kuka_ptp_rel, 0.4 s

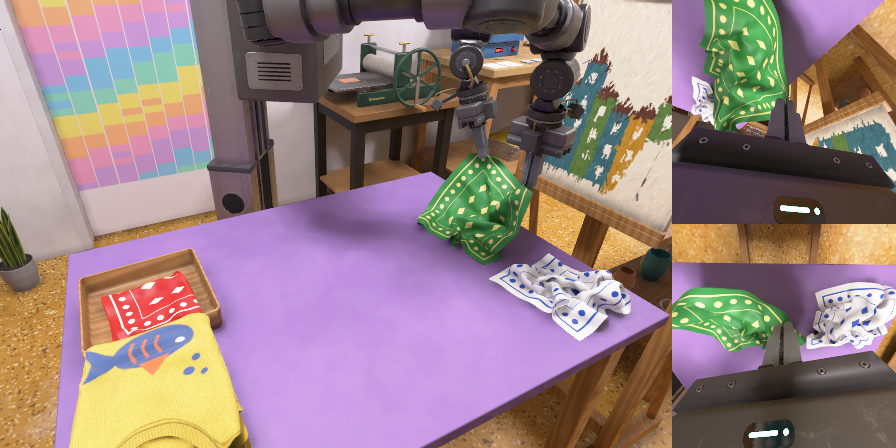R joints 98 21 -112 86 -70 8 -75, 579 -191 958, 2 2 -100, 76 -65 0, 2. L joints 91 -1 -101 98 -73 -20 161, 504 -52 962, 31 -16 -94, 46 89 0, 2. Torso joints 790. Base. Camera 313 -1035 1335, -14 84 -52, 99 16 0

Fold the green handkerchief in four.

R: PTP_REL {A1 7.51, A2 2.70, A3 -0.73, A4 6.63, A5 -0.81, A6 3.49, A7 16.25}
R: GRIP(0.0)
L: PTP_REL {A1 9.17, A2 2.09, A3 0.12, A4 4.40, A5 0.97, A6 11.44, A7 -0.95}
L: GRIP(0.0)
